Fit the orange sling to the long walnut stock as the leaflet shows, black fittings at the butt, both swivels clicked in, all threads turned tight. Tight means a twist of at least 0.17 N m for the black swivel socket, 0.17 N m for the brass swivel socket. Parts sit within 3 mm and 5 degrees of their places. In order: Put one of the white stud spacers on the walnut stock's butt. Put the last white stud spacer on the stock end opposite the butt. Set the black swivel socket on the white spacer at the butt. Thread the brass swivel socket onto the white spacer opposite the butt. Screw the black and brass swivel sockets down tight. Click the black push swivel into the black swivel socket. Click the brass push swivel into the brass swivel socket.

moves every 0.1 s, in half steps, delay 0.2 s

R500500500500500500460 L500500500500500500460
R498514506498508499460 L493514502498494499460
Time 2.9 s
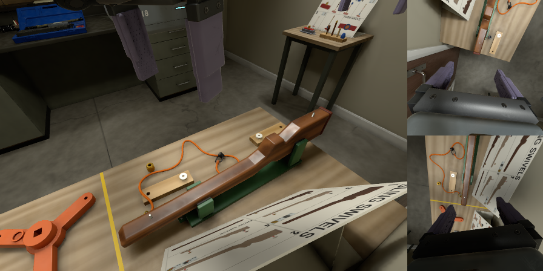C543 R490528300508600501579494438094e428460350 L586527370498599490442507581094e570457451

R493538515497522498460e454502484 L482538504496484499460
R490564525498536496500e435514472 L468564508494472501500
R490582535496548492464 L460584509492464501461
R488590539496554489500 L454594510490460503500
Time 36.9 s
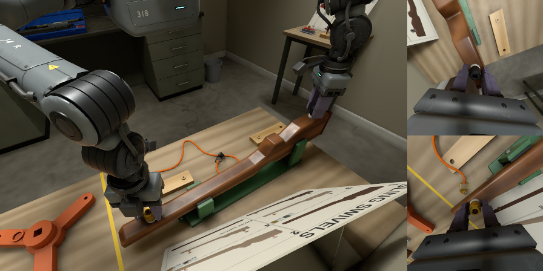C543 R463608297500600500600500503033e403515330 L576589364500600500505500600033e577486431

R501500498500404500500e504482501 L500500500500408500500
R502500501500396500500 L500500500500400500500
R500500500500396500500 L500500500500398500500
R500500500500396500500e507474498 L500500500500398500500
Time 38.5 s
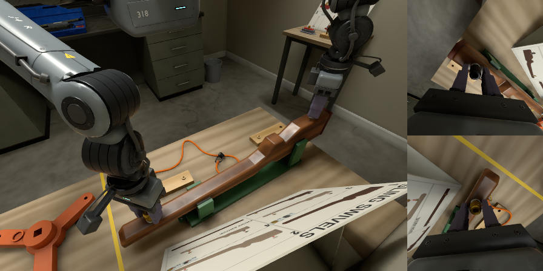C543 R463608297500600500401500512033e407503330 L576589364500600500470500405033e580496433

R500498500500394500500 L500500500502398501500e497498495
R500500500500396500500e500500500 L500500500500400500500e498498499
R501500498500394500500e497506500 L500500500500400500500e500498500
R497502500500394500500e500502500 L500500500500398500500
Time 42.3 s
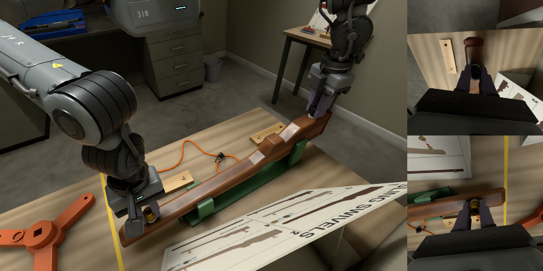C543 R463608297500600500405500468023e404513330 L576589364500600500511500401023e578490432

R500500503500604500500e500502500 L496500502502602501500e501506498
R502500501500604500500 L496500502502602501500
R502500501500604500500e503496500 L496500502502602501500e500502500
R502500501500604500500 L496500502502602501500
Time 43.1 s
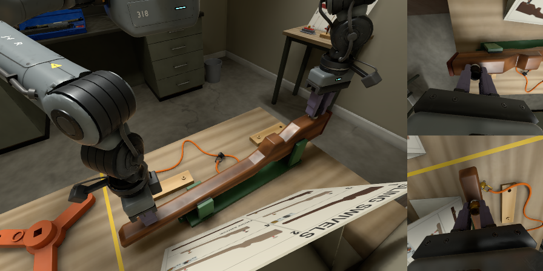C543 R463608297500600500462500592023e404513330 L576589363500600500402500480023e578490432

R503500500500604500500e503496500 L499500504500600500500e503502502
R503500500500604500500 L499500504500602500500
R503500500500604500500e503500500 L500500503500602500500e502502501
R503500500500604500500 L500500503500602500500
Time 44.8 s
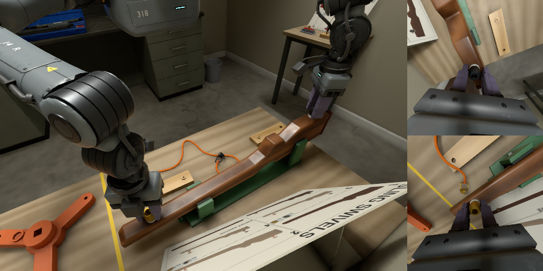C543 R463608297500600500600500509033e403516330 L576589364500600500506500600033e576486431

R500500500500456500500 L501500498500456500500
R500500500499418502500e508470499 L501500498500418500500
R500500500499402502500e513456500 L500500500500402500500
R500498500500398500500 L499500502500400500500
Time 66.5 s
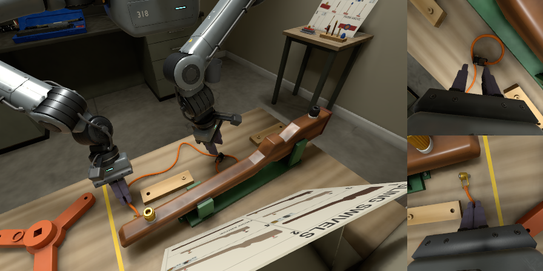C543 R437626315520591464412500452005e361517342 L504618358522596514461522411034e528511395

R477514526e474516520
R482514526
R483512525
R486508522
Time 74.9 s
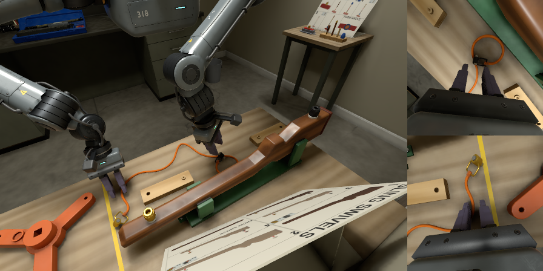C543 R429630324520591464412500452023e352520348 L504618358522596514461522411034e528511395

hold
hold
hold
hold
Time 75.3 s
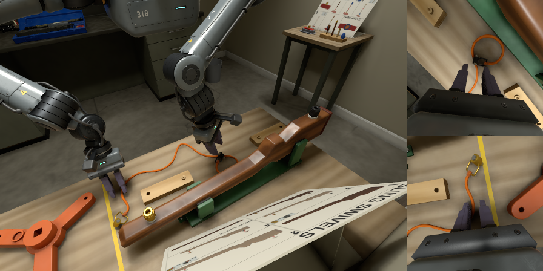C543 R429630324520591464412500452023e352520348 L504618358522596514461522411034e528511395

hold
hold
hold
hold
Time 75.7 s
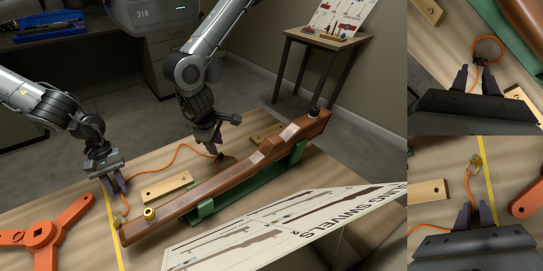C543 R429630324520591464412500452023e352520348 L504618358522596514461522411034e528511395

hold
hold
hold
hold
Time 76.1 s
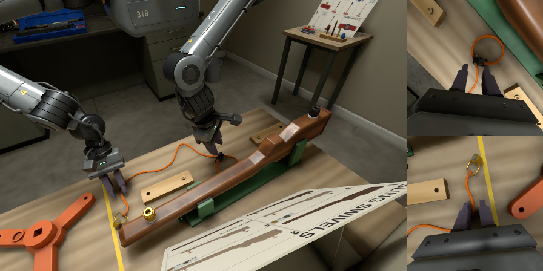C543 R429630324520591464412500452023e352520348 L504618358522596514461522411034e528511395

hold
hold
hold
hold
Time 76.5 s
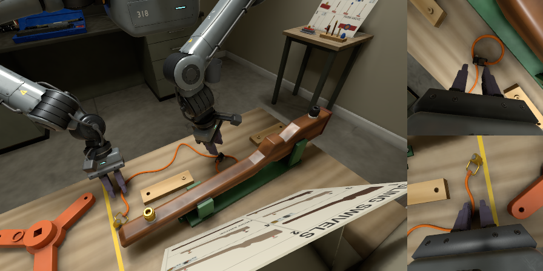C543 R429630324520591464412500452023e352520348 L504618358522596514461522411034e528511395

hold
hold
hold
hold
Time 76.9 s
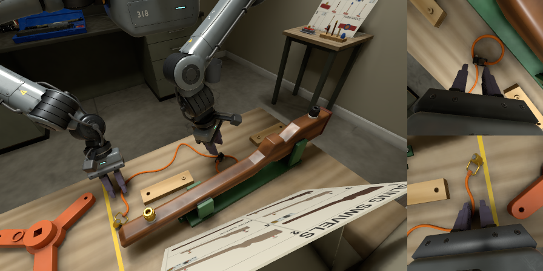C543 R429630324520591464412500452023e352520348 L504618358522596514461522411034e528511395

hold
hold
hold
hold
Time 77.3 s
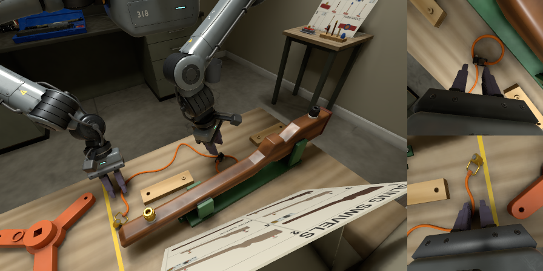C543 R429630324520591464412500452023e352520348 L504618358522596514461522411034e528511395

hold
hold
hold
hold
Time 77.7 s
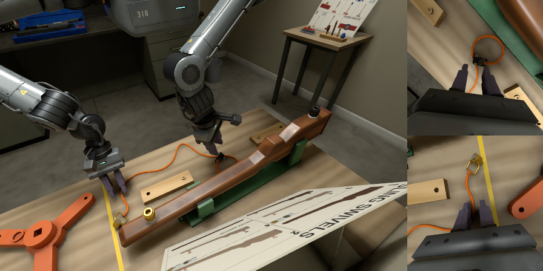C543 R429630324520591464412500452023e352520348 L504618358522596514461522411034e528511395

hold
hold
hold
hold
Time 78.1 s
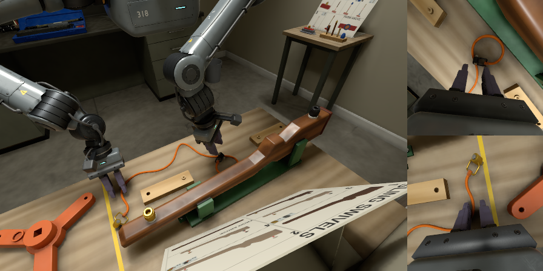C543 R429630324520591464412500452023e352520348 L504618358522596514461522411034e528511395

hold
hold
hold
hold
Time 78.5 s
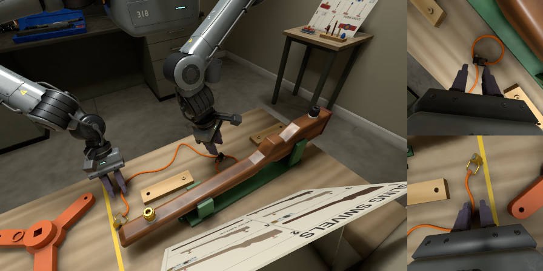C543 R429630324520591464412500452023e352520348 L504618358522596514461522411034e528511395

hold
hold
hold
hold
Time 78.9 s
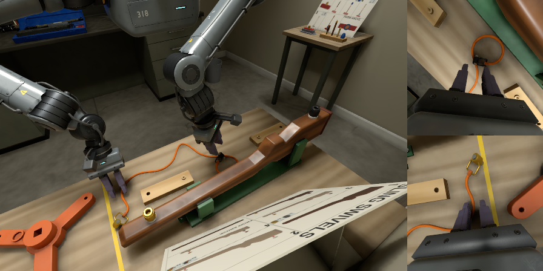C543 R429630324520591464412500452023e352520348 L504618358522596514461522411034e528511395

hold
hold
hold
hold
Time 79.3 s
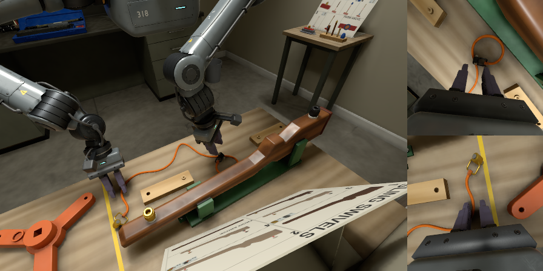C543 R429630324520591464412500452023e352520348 L504618358522596514461522411034e528511395

hold
hold
hold
hold
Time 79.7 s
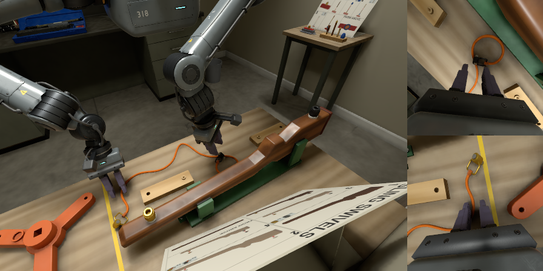C543 R429630324520591464412500452023e352520348 L504618358522596514461522411034e528511395

hold
hold
hold
hold
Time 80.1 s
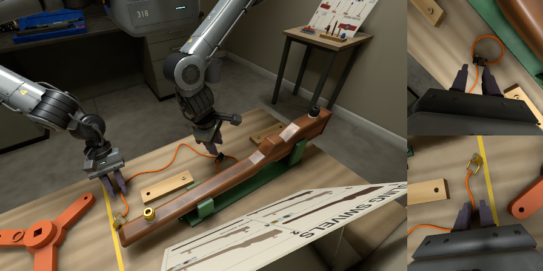C543 R429630324520591464412500452023e352520348 L504618358522596514461522411034e528511395

hold
hold
hold
hold
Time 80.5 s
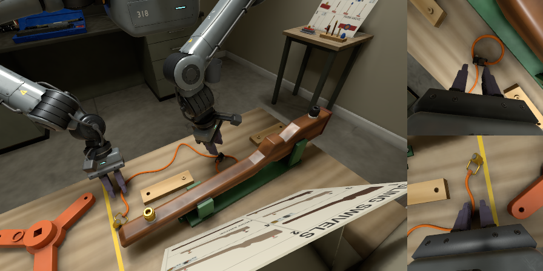C543 R429630324520591464412500452023e352520348 L504618358522596514461522411034e528511395

hold
hold
hold
hold
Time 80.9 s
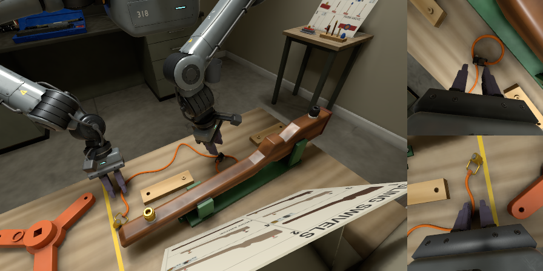C543 R429630324520591464412500452023e352520348 L504618358522596514461522411034e528511395

hold
hold
hold
hold
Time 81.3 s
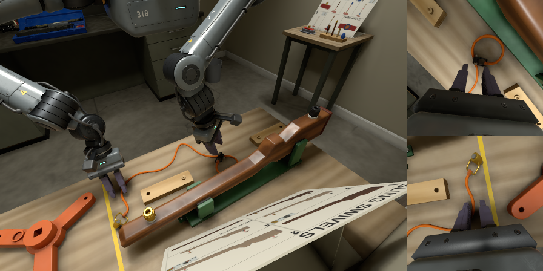C543 R429630324520591464412500452023e352520348 L504618358522596514461522411034e528511395

hold
hold
hold
hold
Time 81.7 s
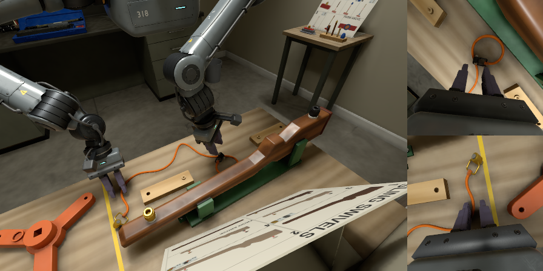C543 R429630324520591464412500452023e352520348 L504618358522596514461522411034e528511395

hold
hold
hold
hold
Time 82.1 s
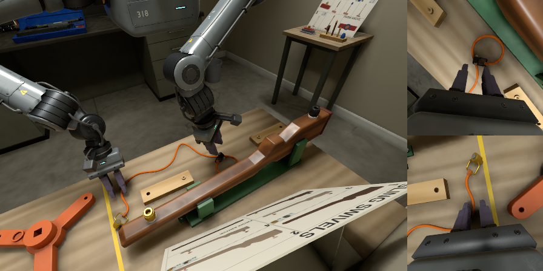C543 R429630324520591464412500452023e352520348 L504618358522596514461522411034e528511395

hold
hold
hold
hold
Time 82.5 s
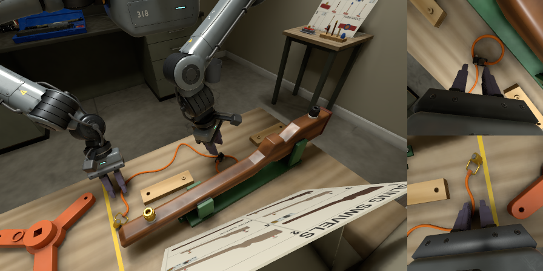C543 R429630324520591464412500452023e352520348 L504618358522596514461522411034e528511395

hold
hold
hold
hold
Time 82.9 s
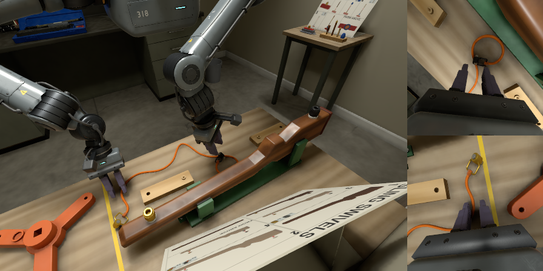C543 R429630324520591464412500452023e352520348 L504618358522596514461522411034e528511395

hold
hold
hold
hold
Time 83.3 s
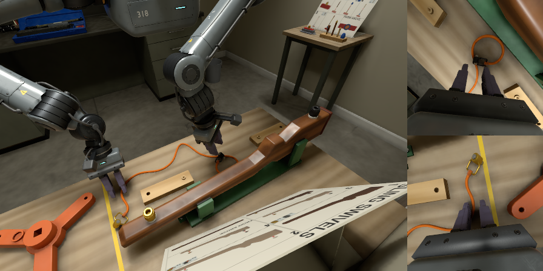C543 R429630324520591464412500452023e352520348 L504618358522596514461522411034e528511395

hold
hold
hold
hold
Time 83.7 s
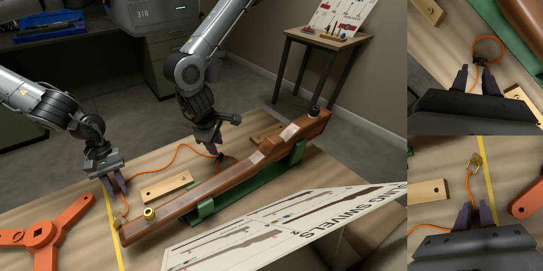C543 R429630324520591464412500452023e352520348 L504618358522596514461522411034e528511395

hold
hold
hold
hold
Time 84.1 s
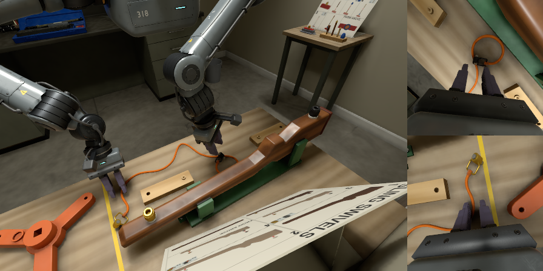C543 R429630324520591464412500452023e352520348 L504618358522596514461522411034e528511395

hold
hold
hold
hold
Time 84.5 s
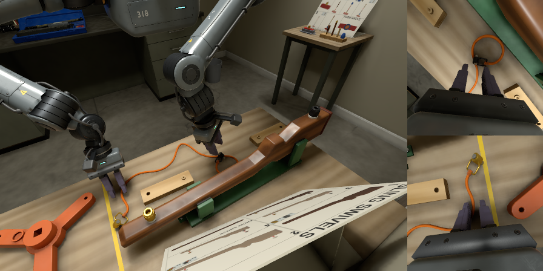C543 R429630324520591464412500452023e352520348 L504618358522596514461522411034e528511395

hold
hold
hold
hold
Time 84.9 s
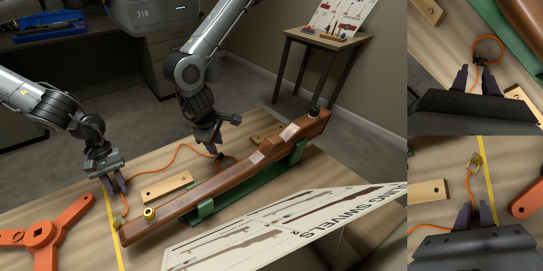C543 R429630324520591464412500452023e352520348 L504618358522596514461522411034e528511395

hold
hold
hold
hold
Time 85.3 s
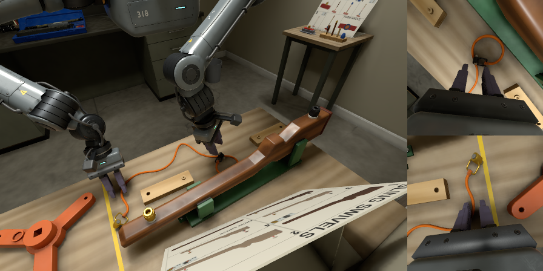C543 R429630324520591464412500452023e352520348 L504618358522596514461522411034e528511395

hold
hold
hold
hold
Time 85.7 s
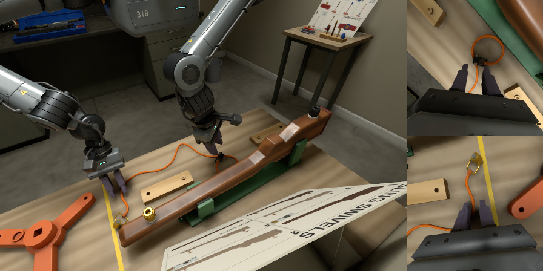C543 R429630324520591464412500452023e352520348 L504618358522596514461522411034e528511395

hold
hold
hold
hold
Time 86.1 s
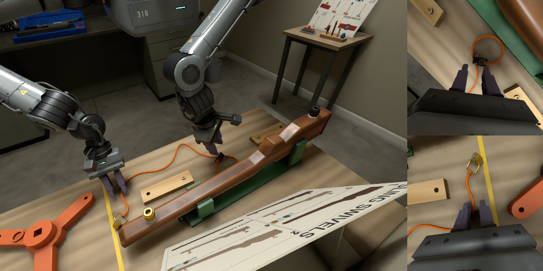C543 R429630324520591464412500452023e352520348 L504618358522596514461522411034e528511395

hold
hold
hold
hold
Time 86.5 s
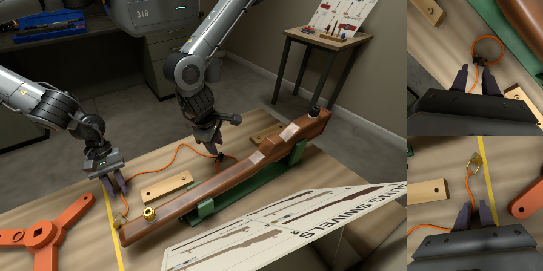C543 R429630324520591464412500452023e352520348 L504618358522596514461522411034e528511395

hold
hold
hold
hold
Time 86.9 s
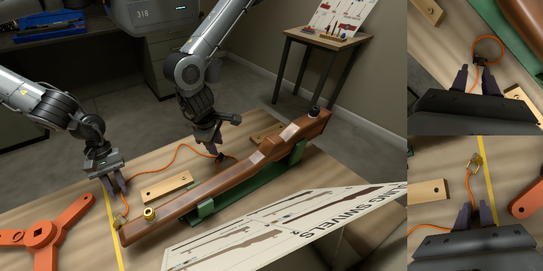C543 R429630324520591464412500452023e352520348 L504618358522596514461522411034e528511395

hold
hold
hold
hold
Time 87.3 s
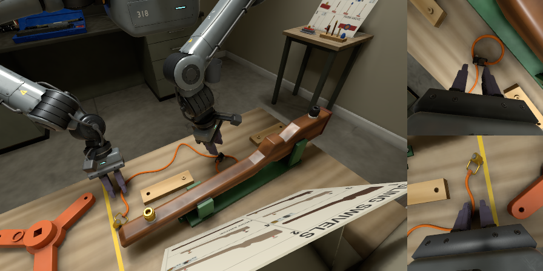C543 R429630324520591464412500452023e352520348 L504618358522596514461522411034e528511395

hold
hold
hold
hold
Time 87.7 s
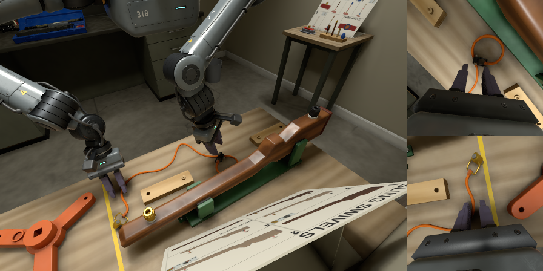C543 R429630324520591464412500452023e352520348 L504618358522596514461522411034e528511395

hold
hold
hold
hold
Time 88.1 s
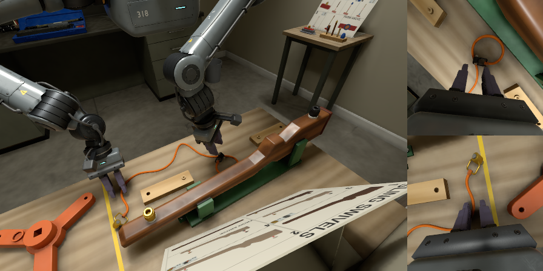C543 R429630324520591464412500452023e352520348 L504618358522596514461522411034e528511395

hold
hold
hold
hold
